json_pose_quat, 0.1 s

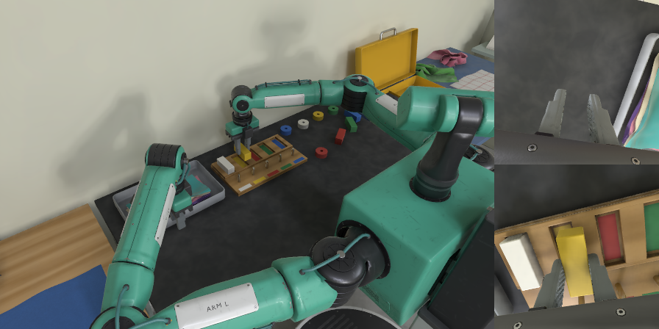R 689 21 925, 0 0 -100, -8 -100 0, 27. L 459 400 1015, 1 0 -100, 100 0 1, 26. Base. Camera -149 629 1748, 60 -45 -65, -60 -80 0
{"right": {"position": [0.689, 0.021, 0.925], "rotation": [0.002, 0.999, -0.039, 0.000], "gripper": 0.027}, "left": {"position": [0.459, 0.400, 1.015], "rotation": [0.005, 0.709, 0.705, 0.002], "gripper": 0.026}, "base": [0.000, 0.000, 0.000]}

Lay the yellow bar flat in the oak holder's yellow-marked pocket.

{"right": {"position": [0.690, 0.031, 0.916], "rotation": [-0.002, 1.000, -0.014, 0.001], "gripper": 0.022}}
